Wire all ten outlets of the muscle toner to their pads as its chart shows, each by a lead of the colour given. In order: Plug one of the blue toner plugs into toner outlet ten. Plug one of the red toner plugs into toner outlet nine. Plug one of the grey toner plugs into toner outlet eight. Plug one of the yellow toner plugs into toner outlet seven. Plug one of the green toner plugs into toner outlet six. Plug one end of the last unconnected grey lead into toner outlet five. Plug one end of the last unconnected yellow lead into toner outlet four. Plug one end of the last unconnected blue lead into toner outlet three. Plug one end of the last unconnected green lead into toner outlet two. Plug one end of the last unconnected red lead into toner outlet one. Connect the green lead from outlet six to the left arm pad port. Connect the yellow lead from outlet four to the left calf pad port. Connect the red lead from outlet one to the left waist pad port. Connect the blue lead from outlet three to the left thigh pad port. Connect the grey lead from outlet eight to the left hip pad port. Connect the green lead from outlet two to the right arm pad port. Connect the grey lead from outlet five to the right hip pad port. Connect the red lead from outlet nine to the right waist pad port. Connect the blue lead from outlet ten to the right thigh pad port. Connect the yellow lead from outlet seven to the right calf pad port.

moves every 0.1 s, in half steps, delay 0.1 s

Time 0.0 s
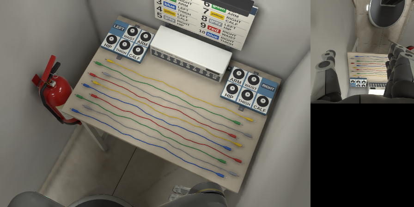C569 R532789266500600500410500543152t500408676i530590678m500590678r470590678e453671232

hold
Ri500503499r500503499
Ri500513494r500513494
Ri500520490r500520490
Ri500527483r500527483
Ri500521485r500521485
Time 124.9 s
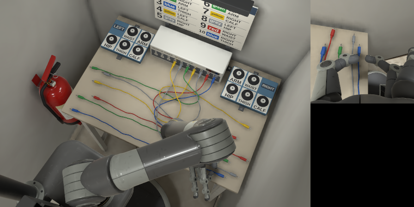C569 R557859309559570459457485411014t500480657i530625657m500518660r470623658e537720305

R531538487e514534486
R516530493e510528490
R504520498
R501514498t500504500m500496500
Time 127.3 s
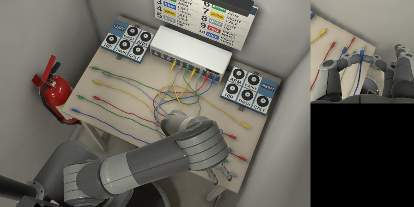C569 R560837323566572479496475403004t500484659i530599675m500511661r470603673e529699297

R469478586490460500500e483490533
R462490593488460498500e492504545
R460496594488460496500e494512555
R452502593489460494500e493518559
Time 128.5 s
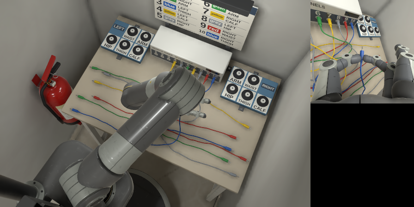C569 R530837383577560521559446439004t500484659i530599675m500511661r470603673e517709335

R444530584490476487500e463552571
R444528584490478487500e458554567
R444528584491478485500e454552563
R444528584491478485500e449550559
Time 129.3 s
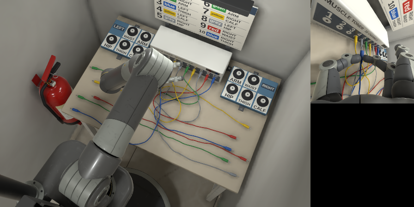C569 R506850420579548538560426468004t500484659i530599675m500511661r470603673e498733363

R492536538498492496500e485542516
R501530527e498532506
R508524519
R508516512
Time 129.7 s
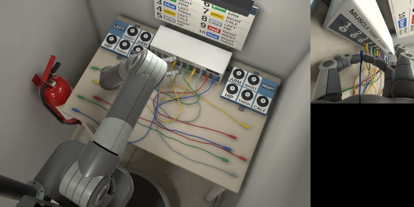C569 R505857428579546540559424472004t500484659i530599675m500511661r470603673e493742368

R504506508
hold
R500500500
hold
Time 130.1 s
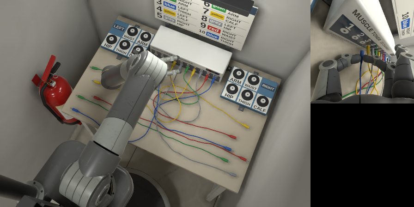C569 R506859430579546541559424472004t500484659i530599675m500511661r470603673e494744368

hold
R503500505499500502500
R505498509
R507498511496500502500
R507498511496500502500
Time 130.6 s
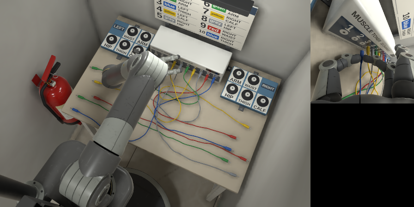C569 R506859431579547540559425472004t500484659i530599675m500511661r470603673e494744368

R507498511
R505500509499500502500
R504500508
R502498507
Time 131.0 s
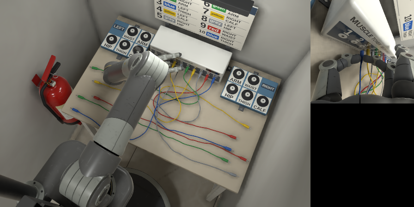C569 R508859433578549539560425474004t500484659i530599675m500511661r470603673e494744367

hold
hold
R502500501
hold
hold
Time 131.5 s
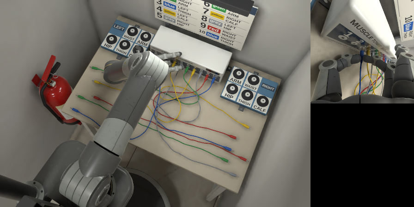C569 R508859434578549539560425474004t500484659i530599675m500511661r470603673e494744367

R502500504
R503500505
R504500508
R505500509
R505498512
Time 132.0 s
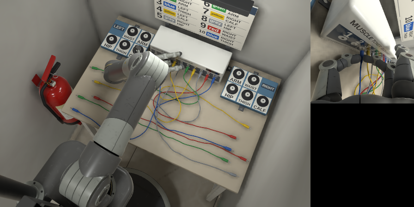C569 R508859435578549539560425474004t500484659i530599675m500511661r470603673e494744367

R505498509
hold
hold
R503500503t500513492m500481488r500504498
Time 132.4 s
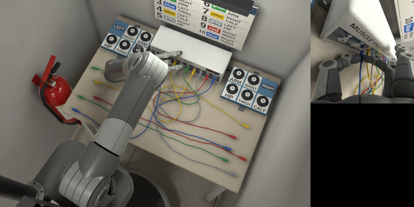C569 R508859435578549539561425474004t500484659i530599675m500511661r470603673e494744367

R500500500t500504498m500493497r500501499
R501500498t500499500m500501500r500499500
Rt500498500m500502500r500499501
Rt500496500m500504500r500496502
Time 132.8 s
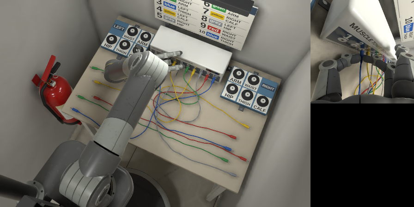C569 R508859435578549539560425474005t500484659i530599675m500512661r470603673e494744367

Rt500495500m500505500
R501504496501500498500t500495500i500512493m500506500r500511493
R504506493504500498500t500498499i500515491r500516490
R506508492504500498500i500514491r500518487e508510496
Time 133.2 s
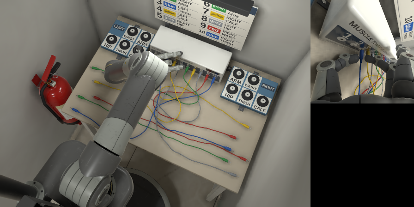C569 R509859434578548540560424473015t500479659i530606672m500517661r470607671e494744367

R506508492504500498500t500507499i500516487m500495499r500514488
hold
R502500501m500494500
Rt500498500m500495500
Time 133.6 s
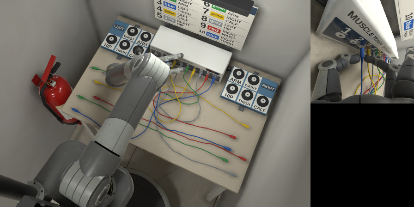C569 R510861433579546541559425472008t500483658i530623658m500514660r470619662e495746367

R502500501t500501498i500500501m500495497r500505495
Rt500508495i500494505m500486491r500502498
Rt500515491i500493506m500479485r500498501
Rt500516491i500490508m500478485r500495504
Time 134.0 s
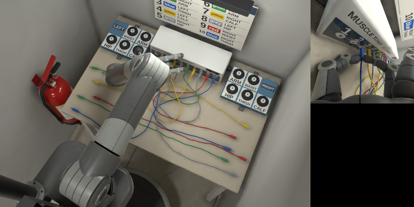C569 R510861433579546541559425472005t500484657i530620661m500511659r470617663e495746367

R500498503t500516491i500494504m500477485r500495503
R504498508i500496503r500497502
R507498514i500499501r500498501
R509498520i500501499m500476485
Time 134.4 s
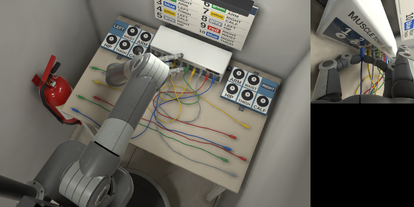C569 R510861434579547540559425472003t500485657i530608671m500512659r470607671e495746367

R511498524
R511498522
R511496522i500496502r500504497
Ri500494503
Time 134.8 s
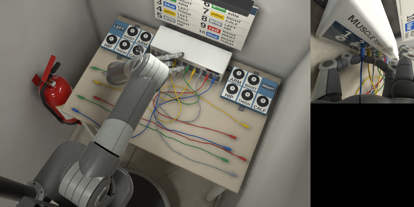C569 R510861435578547540560425472004t500485656i530607670m500512658r470603673e495747367

R509496523
Ri500494503
Ri500494503
hold
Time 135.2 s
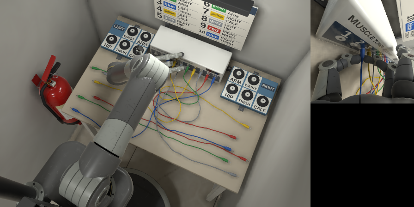C569 R510861435578547541560425472004t500485656i530600674m500512658r470602674e495747367

Ri500495502
R508496519t500509496i500498501m500484492r500504498
R505496509t500502499i500502499m500496499r500501500
R502496504t500499500m500501500
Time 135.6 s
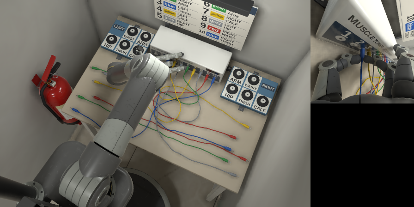C569 R510861435578547541560425472004t500485656i530596676m500512659r470603674e495747367

R503496503t500498500m500502500
Rt500497500m500503500
R503498503t500497500m500503500
Rt500497500i500505497m500503500r500506497
